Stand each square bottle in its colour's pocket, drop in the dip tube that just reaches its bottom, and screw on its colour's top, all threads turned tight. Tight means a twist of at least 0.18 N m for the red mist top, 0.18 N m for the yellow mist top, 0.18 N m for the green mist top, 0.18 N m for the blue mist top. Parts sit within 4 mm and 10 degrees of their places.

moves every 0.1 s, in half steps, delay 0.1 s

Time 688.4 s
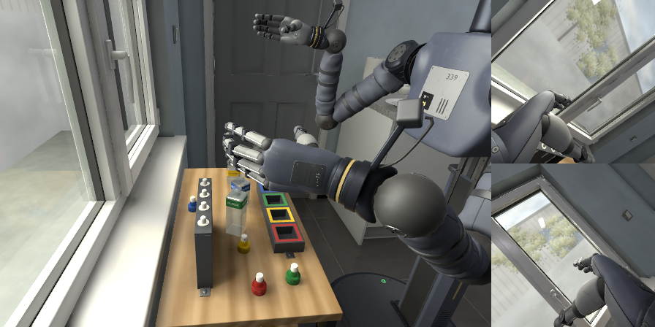C526 R519499484423499436438475575096t515488623i521606624m504606625r487607622l472604602e585581524 L509538357471496596595507529096t515512623i521394624m504394625r487393622l472396602e604591346

hold
R500494500 L500494500
R500482500e500482500 L500482500e500482500
R500466500e503466500 L500464500e500464500
R503452500e497454500 L502452501e498456499
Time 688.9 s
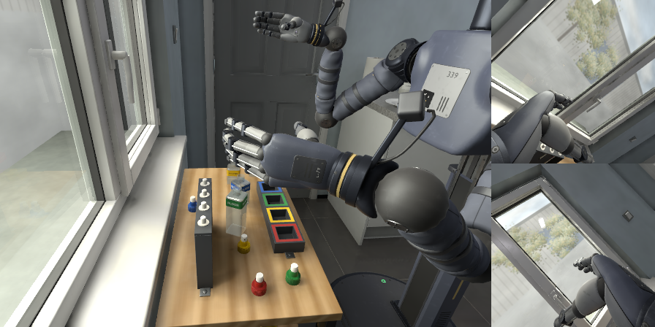C526 R518495484423499436438475574096t515488623i521606624m504606625r487607622l472604602e584577524 L509534357471496596595507529096t515512623i521394624m504394625r487393622l472396602e604587346

R503450500e492452501 L503450500e497456498
R500454500e494456501 L500454500e498458499
R497460500e500460500 L498460499e500460500
R500466500e506466499 L500466500e503462502
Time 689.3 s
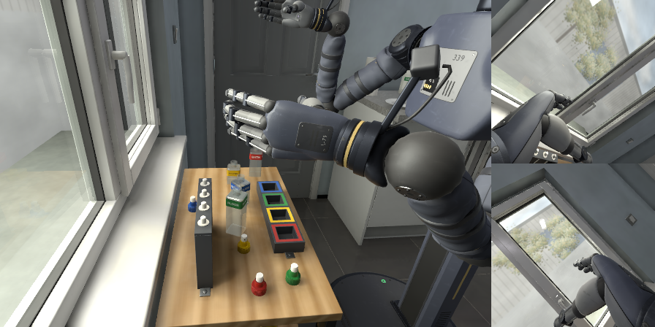C526 R519484484423499436438475574096t515488623i521606624m504606625r487607622l472604602e583567524 L509524357471497596595507529096t515512623i521394624m504394625r487393622l472396602e603578346

R502478501e514478498 L500478500e506470505
Re511492499
R500500500
hold
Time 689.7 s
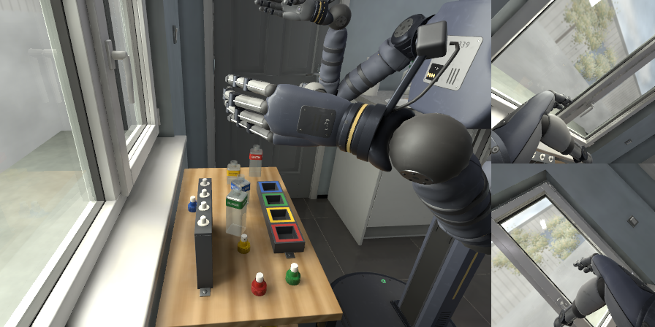C526 R519482484423499436438475574096t515488623i521606624m504606625r487607622l472604602e585564523 L509521357471496596595507529096t515512623i521394624m504394625r487393622l472396602e604574346

hold
hold
R501500498
R497510498502498497500
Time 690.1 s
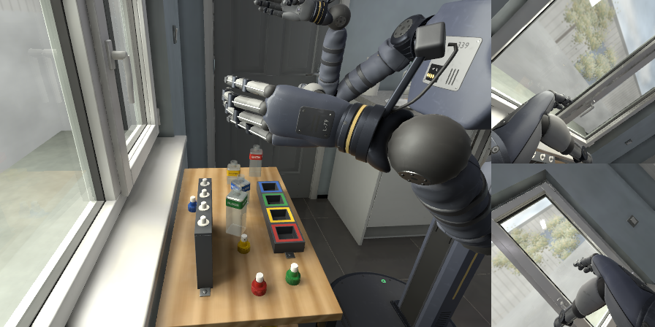C526 R519482484423499436438475574096t515488623i521606624m504606625r487607622l472604602e585564523 L509521357471496596595507529096t515512623i521394624m504394625r487393622l472396602e604574346

R488530496508496493500
R480554497511494489500 L500500500
R475578496515492484500e551514529
R477598494519490479500e562512538
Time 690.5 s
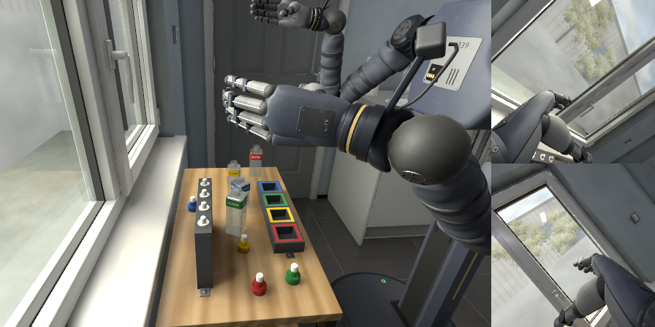C526 R515494482427511433433475569096t515488623i521606624m504606625r487607622l472604602e592566527 L509521356471496596595507529096t515512623i521394624m504394625r487393622l472396602e604574346

R481618495520486475500e570510540
R487632497518484474500e579506542
R494640501518482474500e582498544
R503644505518482471500e582488544
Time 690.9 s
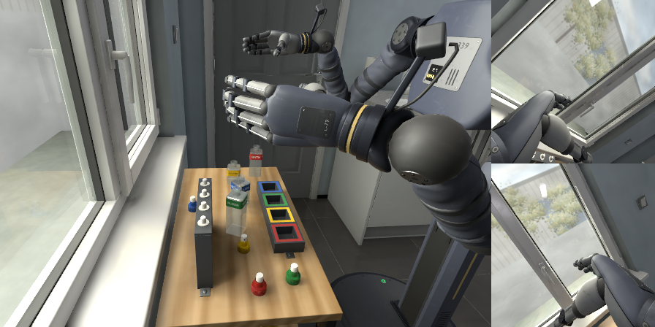C526 R512523482440534428420480557096t515488623i521606624m504606625r487607622l472604602e609568536 L509521356471496596595507529096t515512623i521394624m504394625r487393622l472396602e604574346

R515642510515484471500e578480543
R526634513511486473500e573476539
R530620516508486476500e563474536
R530602516508488481500e552474531
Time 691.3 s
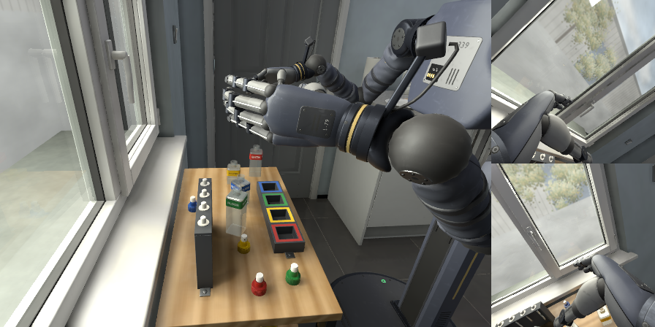C526 R518554484457551426411492546096t515488623i521606624m504606625r487607622l472604602e626563545 L509521357471496596595507529096t515512623i521394624m504394625r487393622l472396602e604574346

R530582513505492484500e540476524
R524560511503494487500
R517538508502496491500
R509518505
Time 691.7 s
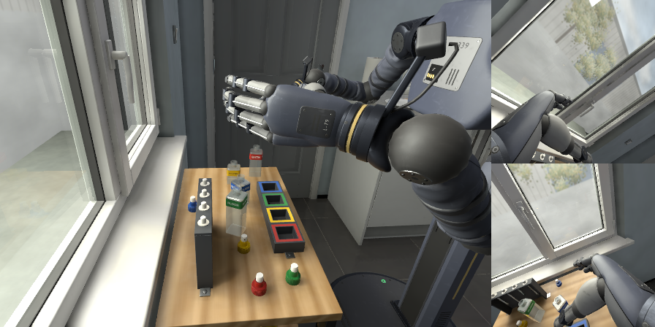C526 R523568487466557425409500541096t515488623i521606624m504606625r487607622l472604602e633559549 L509521357471496596595507529096t515512623i521394624m504394625r487393622l472396602e604574346

hold
hold
hold
L515522497492496494500
L531546496483490489500
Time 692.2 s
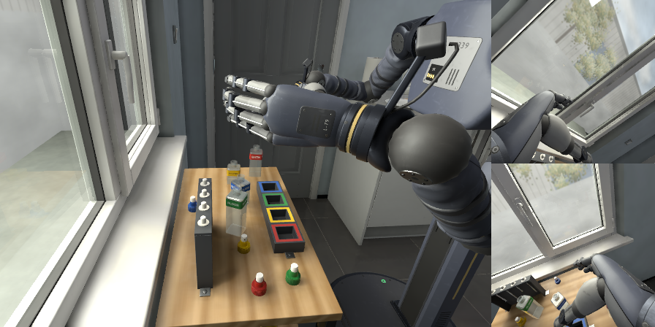C526 R524569487466557425409500541096t515488623i521606624m504606625r487607622l472604602e633559549 L509522357471497596595506529096t515512623i521394624m504394625r487393622l472396602e606575345

L543564493477486487500
L551572494474484485500
L552576492474484482500
L551576494474484482500
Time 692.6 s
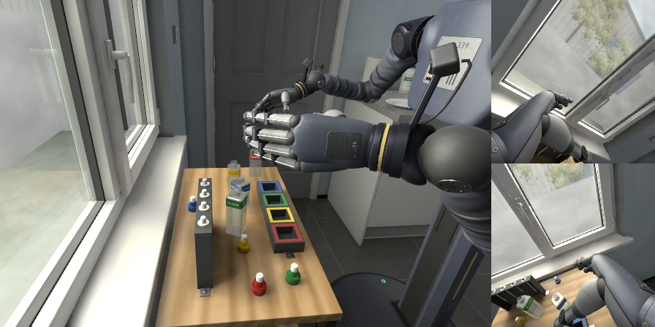C526 R524569487466557425409500541096t515488623i521606624m504606625r487607622l472604602e633559549 L519537355461518590592502539096t515512623i521394624m504394625r487393622l472396602e622580344

L551578494472484483500e574518509
L551578494472484483500
L549576495472484483500
L546572496472484483500
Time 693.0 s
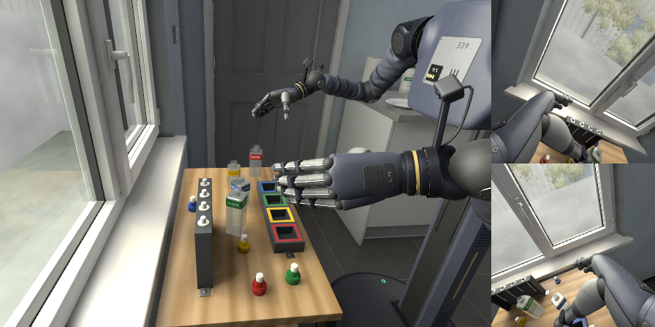C526 R524569487466557425409500541096t515488623i521606624m504606625r487607622l472604602e633559549 L530555353454542578586500551096t515512623i521394624m504394625r487393622l472396602e639583346

L538562497478488486500
L528546497486490489500
L514524498492494494500
hold
